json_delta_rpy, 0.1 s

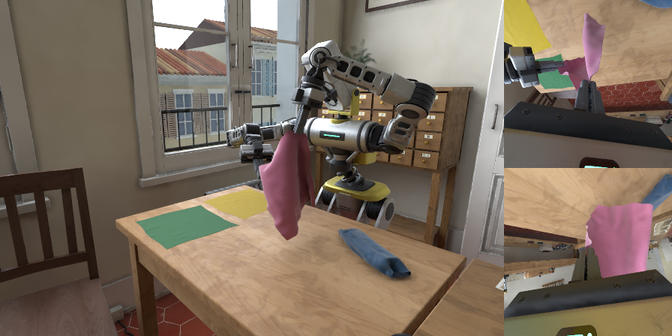R 504 -6 936, 41 70 -59, -86 50 -1, 2. L 473 120 1094, 26 -14 -95, 46 89 -1, 2. Base. Camera 1203 718 1210, -65 -72 -24, -74 67 -1

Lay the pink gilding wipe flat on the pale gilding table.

{"right": {"position": {"x": 2.5, "y": -6.9, "z": 6.7}, "rotation": {"roll": -2.7, "pitch": 1.2, "yaw": 1.9}, "grip": 0.00}, "left": {"position": {"x": 3.6, "y": 2.2, "z": -2.3}, "rotation": {"roll": -0.4, "pitch": -0.3, "yaw": -4.3}, "grip": 0.05}}
